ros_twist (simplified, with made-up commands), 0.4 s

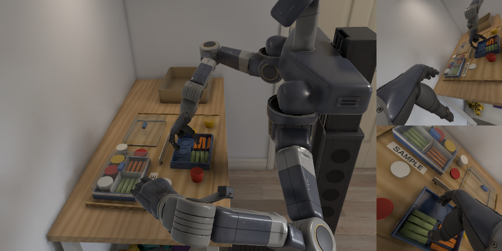R 419 -54 82, -35 -2 -94, 94 -2 -35, 73, tips 15 3 124, 23 91 125, 6 91 125, -10 40 66, -21 39 60. L 403 439 248, 26 -31 -91, -59 70 -41, 96, tips 15 12 123, 21 -106 124, 4 -106 125, -13 -107 122, -28 -104 102. Base. Camera 230 926 788, 15 -84 -52, -99 -14 -6

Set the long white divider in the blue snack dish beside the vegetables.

right_twist: {linear: {x: 0.166, y: -0.099, z: 0.003}, angular: {x: 0.03, y: -0.54, z: 0.02}}
right_gripper: {position: 0.038}
right_thumb: {thumb_x: 0.000, thumb_y: 0.036, thumb_z: 0.000}
right_index: {index_x: 0.000, index_y: -0.038, index_z: 0.000}
right_middle: {middle_x: 0.000, middle_y: -0.037, middle_z: 0.000}
right_ring: {ring_x: 0.000, ring_y: 0.000, ring_z: 0.000}
right_little: {little_x: 0.000, little_y: 0.000, little_z: 0.000}
left_twist: {linear: {x: 0.000, y: -0.001, z: 0.000}, angular: {x: 0.00, y: 0.00, z: 0.00}}
left_gripper: {position: 0.096}
left_thumb: {thumb_x: 0.000, thumb_y: 0.000, thumb_z: 0.000}
left_index: {index_x: 0.000, index_y: 0.000, index_z: 0.000}
left_middle: {middle_x: 0.000, middle_y: 0.000, middle_z: 0.000}
left_ring: {ring_x: 0.000, ring_y: 0.000, ring_z: 0.000}
left_little: {little_x: 0.000, little_y: 0.000, little_z: 0.000}
cmd_vel: {linear: {x: 0.000, y: 0.000}, angular: {z: 0.000}}
